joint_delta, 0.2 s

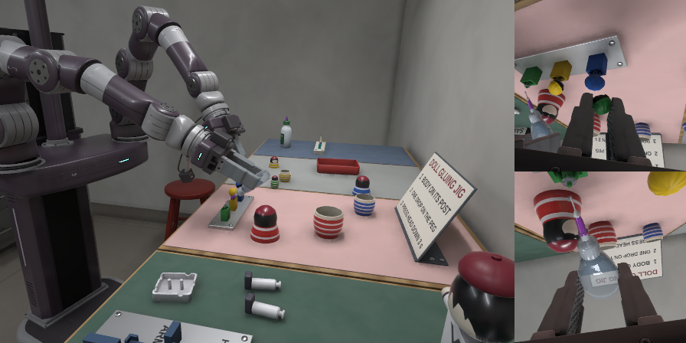R joints -10 9 80 29 87 4 -89, 687 -63 107, 86 23 -46, -26 97 0, 38. L joints -16 26 10 95 -3 13 4, 588 40 92, 56 -15 -81, 25 97 0, 18. Torso joints 556. Base. Camera 995 -635 324, -45 84 -30, 88 47 1

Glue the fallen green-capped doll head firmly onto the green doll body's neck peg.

R501514432561488502514499 L500500500500500500500496 B500500500
